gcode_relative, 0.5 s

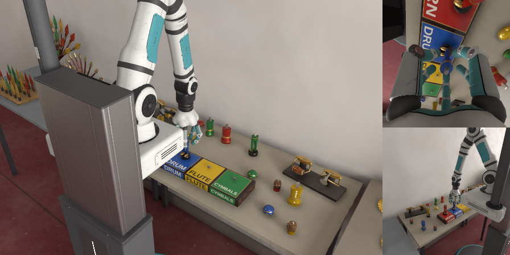R 370 51 124, 0 2 -100, 81 -59 -1, 48, tips 0 -32 146, 31 -10 147, 19 26 147, -19 26 146, -31 -10 146. Base. Camera -527 -656 905, 68 51 -53, 60 -80 0

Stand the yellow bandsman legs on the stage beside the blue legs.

G91 G1 X0.2 Y1.9 Z20.9 A0.0 B0.0 C-0.5 S51.7
